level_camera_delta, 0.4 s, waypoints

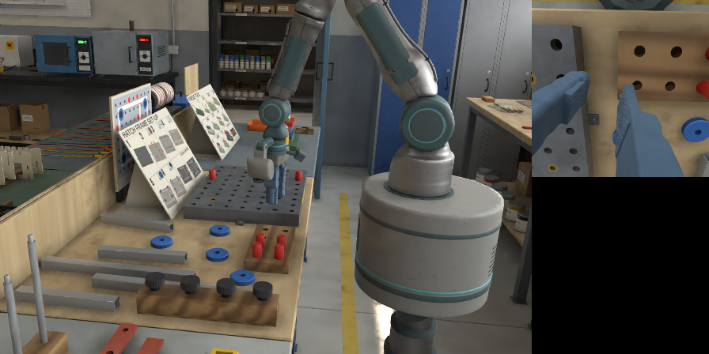R 30 490 1322, 0 100 1, -39 1 -92, 34. Base. Camera 598, 1 31 95, 100 -2 0

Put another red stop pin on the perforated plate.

R462515350499500500500 B500500500
